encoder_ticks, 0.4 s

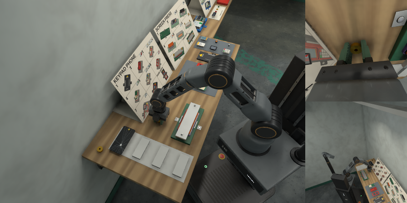R joints 50 41 101 0 38 -85, 358 -359 11, 0 0 -100, -57 82 0, 27. Torso joints 513. Base. Camera 701 209 1035, -29 -54 -79, -86 50 -2
2619,2519,3199,2043,2476,1084,27,513,0,0,2048

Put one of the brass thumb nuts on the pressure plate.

2619,2504,3204,2044,2486,1078,19,513,0,0,2048
